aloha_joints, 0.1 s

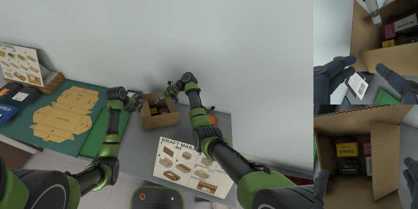R joints -7 36 60 52 -95 82, 676 -31 194, 10 22 -97, 31 -93 -18, 126, tips 0 -75 145, 12 74 146, -12 74 146. L joints 1 13 100 23 -108 0, 635 138 228, 68 -35 -65, -72 -15 -67, 35, tips 0 26 146, 12 -25 146, -12 -26 147. Torso joints 739. Base. Camera 109 4 935, 59 3 -81, 6 -100 0
[0.014, 0.226, 1.742, 0.398, -1.888, 0.001, 0.27, 0.000, 0.026, 0.146, 0.012, -0.025, 0.146, -0.012, -0.026, 0.147, -0.123, 0.630, 1.048, 0.901, -1.660, 1.423, 1.00, 0.000, -0.075, 0.145, 0.012, 0.074, 0.146, -0.012, 0.074, 0.146, 0.739, 0.000, 0.000, 0.000]

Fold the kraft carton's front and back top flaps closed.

[-0.009, 0.214, 1.769, 0.141, -1.834, -0.572, 0.28, 0.000, 0.027, 0.146, 0.012, -0.025, 0.146, -0.012, -0.026, 0.147, -0.153, 0.629, 1.076, 0.865, -1.648, 1.462, 1.00, 0.000, -0.075, 0.145, 0.012, 0.074, 0.146, -0.012, 0.075, 0.146, 0.739, 0.000, 0.000, 0.000]
